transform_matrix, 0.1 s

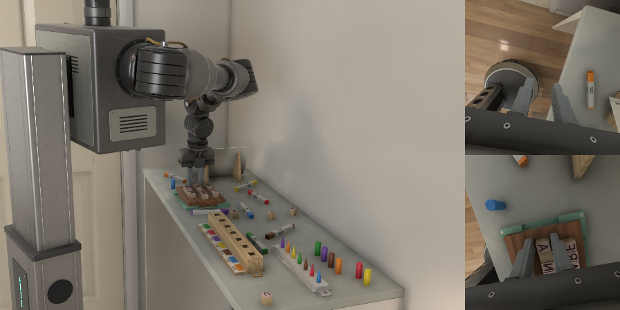R 453 169 40, 6 18 -98, 95 -31 0, 26. L 361 421 120, 0 0 -100, 95 -32 0, 29. Base. Camera -524 -1244 597, 60 75 -26, 78 -62 3
right matrix: 0.309 0.949 0.061 0.453 0.932 -0.315 0.180 0.169 0.190 0.001 -0.982 0.040; gripper: 0.026
left matrix: 0.319 0.948 0.001 0.361 0.948 -0.319 0.000 0.421 0.000 0.000 -1.000 0.120; gripper: 0.029
base: 0.000 0.000 0.000

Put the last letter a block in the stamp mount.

right matrix: 0.309 0.949 0.057 0.450 0.937 -0.314 0.153 0.161 0.163 0.006 -0.987 0.061; gripper: 0.050
left matrix: 0.319 0.948 0.001 0.361 0.948 -0.319 0.001 0.421 0.001 0.000 -1.000 0.120
